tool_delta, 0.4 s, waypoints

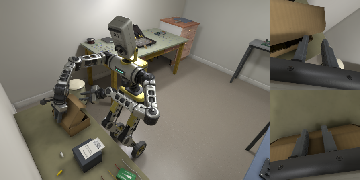R -413 771 675, -19 96 -21, -73 0 68, 28. L -290 688 806, -92 37 14, -4 -45 89, 28. Base. Camera 843, 5 60 80, 100 -8 0

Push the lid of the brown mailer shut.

R498500500499509499501 L486477519500501501501 B500500500
